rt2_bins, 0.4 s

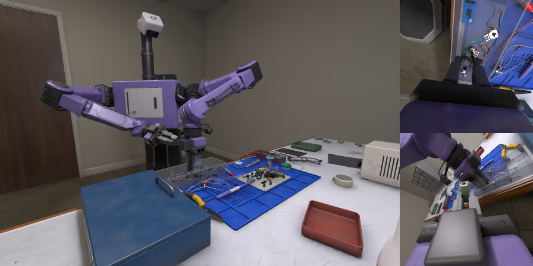R 303 199 125, 39 91 -15, 69 -40 -60, 16. L 381 295 38, 0 0 -100, 71 71 0, 30. Camera 1009 419 294, -97 -15 -19, -15 99 -1

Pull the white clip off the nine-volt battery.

0 128 128 128 128 128 128 255 128 128 131 128 128 128 176
